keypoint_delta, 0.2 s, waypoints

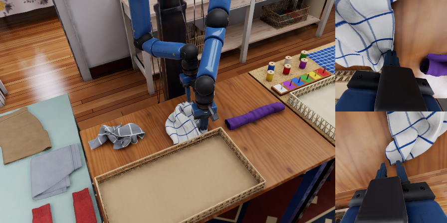R 58 826 941, 4 99 -13, -95 0 -30, 30. L 95 858 777, 0 100 -2, 98 0 18, 2. Base. Camera 872, -5 70 72, 100 7 0

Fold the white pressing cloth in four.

R500500501500500497500500498 L500503500497500500506500502 B500499500
